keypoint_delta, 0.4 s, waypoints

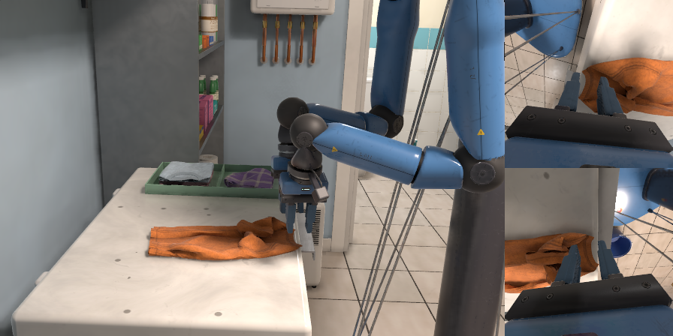R 104 438 1143, 2 99 -15, 100 -1 9, 31. L 113 438 1035, -2 98 21, -100 0 -9, 31. Base. Camera 502, 1 29 96, 100 -2 0

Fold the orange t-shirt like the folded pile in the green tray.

R499544488490500512500501512 L496542514496504478506505479
